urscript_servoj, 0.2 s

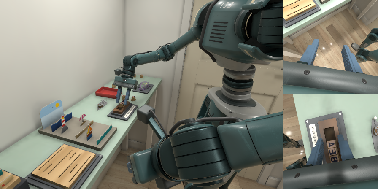R joints 41 35 -61 95 63 -63 154, 472 -83 56, 16 45 -88, 95 -30 2, 32. L joints 80 94 -110 105 -47 43 -84, 364 378 135, 29 -60 -74, -90 -44 0, 52. Torso joints 490. Base. Camera 381 667 438, -1 -91 -41, -100 -2 5
servoj([0.7170, 0.6119, -1.0583, 1.6517, 1.0925, -1.1063, 2.6844]) # right
rq_move(181) # right
servoj([1.3956, 1.6454, -1.9254, 1.8258, -0.8285, 0.7585, -1.4639]) # left
rq_move(135) # left
set_torso([0.490])
set_base([0.000, 0.000, 0.0000])

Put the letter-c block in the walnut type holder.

servoj([0.7155, 0.6647, -1.0278, 1.7261, 1.0941, -1.1347, 2.7463]) # right
servoj([1.3958, 1.6463, -1.9249, 1.8278, -0.8306, 0.7578, -1.4618]) # left
set_base([0.000, 0.000, 0.0002])
